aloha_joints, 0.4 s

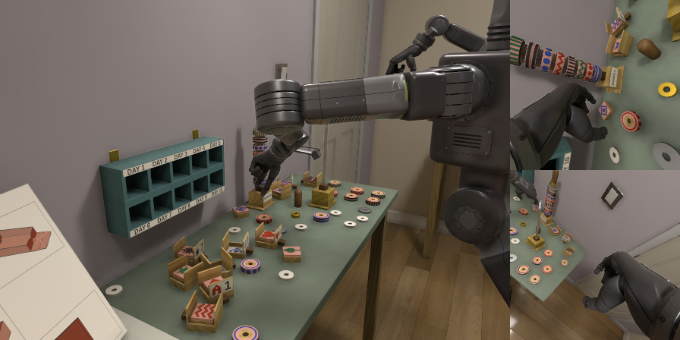R joints 109 76 -78 109 100 -80 7, 421 -322 404, 0 0 -100, 87 50 0, 35, tips 15 13 124, 15 81 126, 6 43 74, -10 40 66, -22 39 59. L joints 86 54 -109 107 33 -53 46, 522 270 105, 17 36 -92, -90 43 0, 36, tips 15 -12 124, 15 -81 126, 6 -43 75, -10 -41 66, -22 -39 60. Torso joints 308. Base. Camera -317 993 499, 73 -61 -29, -64 -77 -1
[1.510, 0.944, -1.902, 1.871, 0.583, -0.928, 0.800, 0.37, 0.015, -0.012, 0.124, 0.015, -0.081, 0.126, 0.006, -0.043, 0.075, -0.010, -0.041, 0.066, -0.022, -0.039, 0.060, 1.908, 1.319, -1.354, 1.905, 1.752, -1.388, 0.123, 0.36, 0.015, 0.013, 0.124, 0.015, 0.081, 0.126, 0.006, 0.043, 0.074, -0.010, 0.040, 0.066, -0.022, 0.039, 0.059, 0.308, 0.000, 0.000, 0.000]

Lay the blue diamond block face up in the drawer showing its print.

[1.441, 0.842, -1.881, 1.544, 0.697, -0.789, 0.804, 0.37, 0.015, -0.012, 0.124, 0.015, -0.081, 0.126, 0.006, -0.043, 0.075, -0.010, -0.041, 0.066, -0.022, -0.039, 0.060, 1.907, 1.320, -1.355, 1.907, 1.751, -1.387, 0.123, 0.37, 0.014, 0.012, 0.124, 0.015, 0.081, 0.126, 0.006, 0.044, 0.073, -0.010, 0.040, 0.065, -0.021, 0.039, 0.059, 0.308, 0.000, 0.000, 0.000]
